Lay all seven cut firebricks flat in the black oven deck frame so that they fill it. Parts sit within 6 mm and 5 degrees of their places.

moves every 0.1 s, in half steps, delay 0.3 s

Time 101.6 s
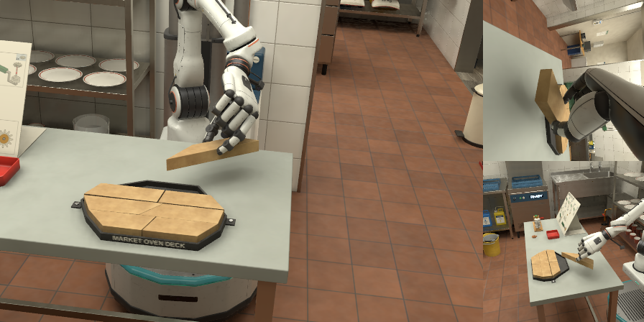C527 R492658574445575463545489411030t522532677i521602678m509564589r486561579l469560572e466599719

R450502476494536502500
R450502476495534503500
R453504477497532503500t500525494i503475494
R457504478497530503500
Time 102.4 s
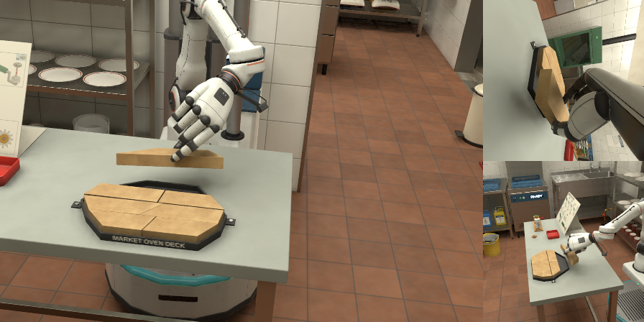C527 R471661564433574490497483401030t522532677i522602678m509564589r486561579l469560572e474601700

hold
hold
hold
hold
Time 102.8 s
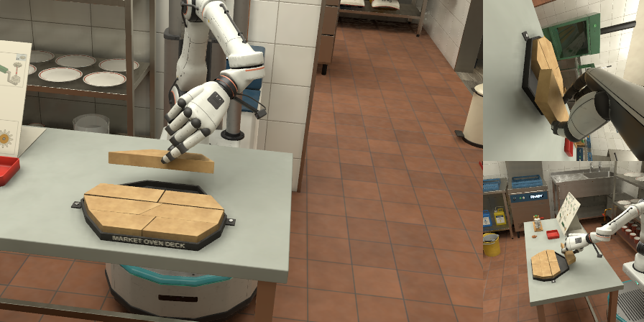C527 R469661563432573493491482402030t522532676i522602678m509564589r486561579l469560572e475602697

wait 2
R497500482496500501500
R496506460494500500500
R494512452492502500500
R493516456490500501500
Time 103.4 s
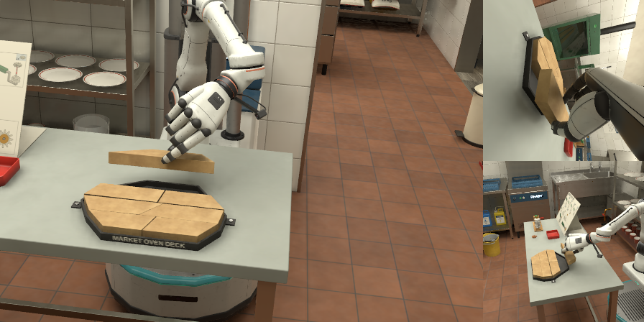C527 R469661562432573492492481402030t522532677i522602678m509564589r486561579l469560572e475602696

R494520470
R496522486496500501500
R499520496
R502518501
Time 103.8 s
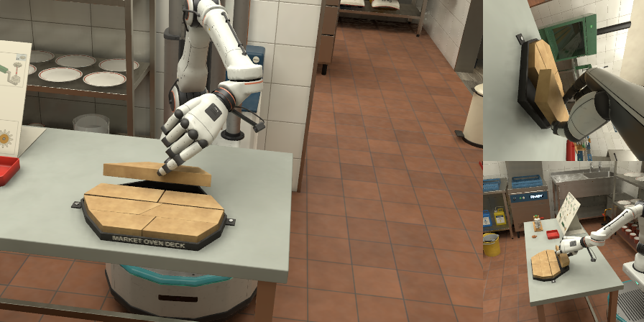C527 R468666552432573489491477403030t522532677i522602678m509564589r486561579l469560572e477604689

R501514502
R501508502
R501506502
R501504502
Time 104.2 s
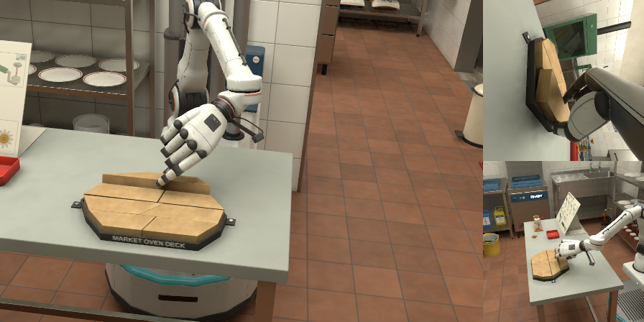C527 R468671551432572488491476403030t522532677i522602678m509564589r486561579l469560572e478605687

hold
hold
R499502502t500519496i502481496
Rt500506499i501494499
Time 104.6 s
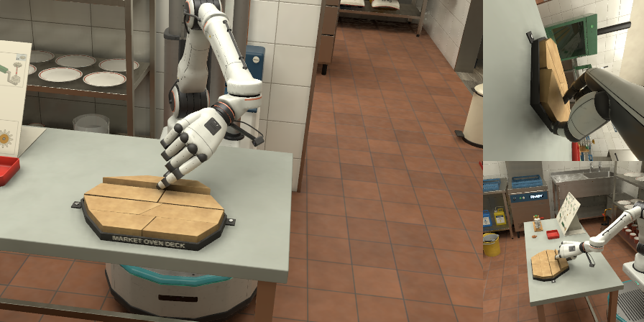C527 R468672551432572488491475404030t522532676i522602678m509564589r486561579l469560572e478605687

Rt500499500i500501500
Rt500499500i500501500
Rt500498500i500501500
Rt501497500i501502500
Rt501495500i501504500
Ri501504500
